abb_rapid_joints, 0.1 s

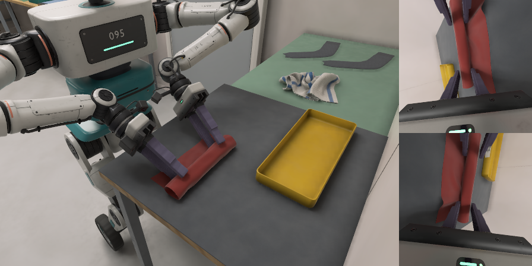R joints 94 43 -115 134 -162 69 14, 499 -94 33, 79 23 -57, 57 5 82, 33. L joints 99 23 -117 131 27 -86 32, 485 58 33, 82 -9 -57, -57 -6 -82, 35. Torso joints 291. Base. Camera 863 -361 514, -57 54 -62, 70 71 -3
T_ROB_R: MoveAbsJ [94.4,42.9,-114.8,134.4,-162.3,69.3,14.3], vmax, fine, tool0;
T_ROB_R: g_MoveTo 33.4;
T_ROB_L: MoveAbsJ [99.2,23.3,-117.5,131.3,26.7,-86.0,32.5], vmax, fine, tool0;
T_ROB_L: g_MoveTo 34.6;
Set_torso [291.2];
Set_base [0.0,0.0,0.0];

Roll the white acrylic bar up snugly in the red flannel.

T_ROB_R: MoveAbsJ [95.7,43.4,-114.5,136.9,-159.5,70.7,14.1], vmax, fine, tool0;
T_ROB_L: MoveAbsJ [99.4,22.7,-116.2,133.2,28.9,-88.1,32.7], vmax, fine, tool0;
T_ROB_L: g_MoveTo 34.5;
